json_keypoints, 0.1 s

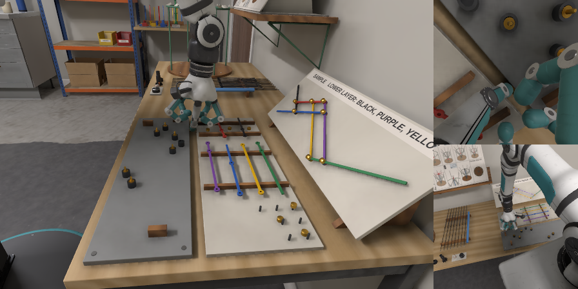R 571 40 7, -13 3 -99, 21 98 0, 21, tips 0 2 145, 26 -9 108, 16 22 108, -16 22 108, -26 -9 109. Camera 425 -589 320, 29 82 -49, 95 -31 4
{"arm": {"points": [587.3, 37.0, 125.4, 566.9, 20.1, 6.6, 575.5, 60.4, 6.5], "thumb": [0.0, 1.6, 145.4], "index": [25.9, -8.7, 108.2], "middle": [15.9, 21.6, 108.3], "ring": [-16.0, 22.1, 108.2], "little": [-25.6, -8.5, 108.6]}}

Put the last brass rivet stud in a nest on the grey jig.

{"arm": {"points": [591.2, 57.4, 125.5, 570.9, 41.1, 6.6, 579.4, 80.9, 6.6], "thumb": [0.0, -0.2, 146.6], "index": [26.0, -8.8, 108.1], "middle": [16.3, 21.8, 108.4], "ring": [-15.7, 21.5, 108.6], "little": [-25.5, -8.1, 109.2]}}
